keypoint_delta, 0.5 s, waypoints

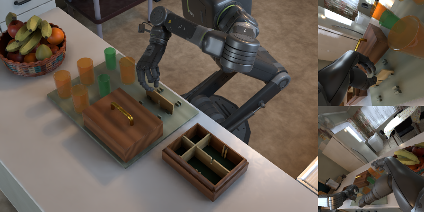R -204 737 1348, 55 19 -81, -83 2 -56, 96, tips 15 -12 123, 21 106 124, 4 106 125, -13 107 122, -28 104 102. L -6 961 982, 24 89 -38, 69 12 71, 13, tips 15 -32 124, 24 -61 125, 6 -61 125, -10 -41 66, -21 -40 59. Base. Camera 1039, 1 73 68, 100 -2 0

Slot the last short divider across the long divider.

R499500499501501501501501501 L503522501495500494500501502t500500500i500500500r500500500l500500500 B500500500
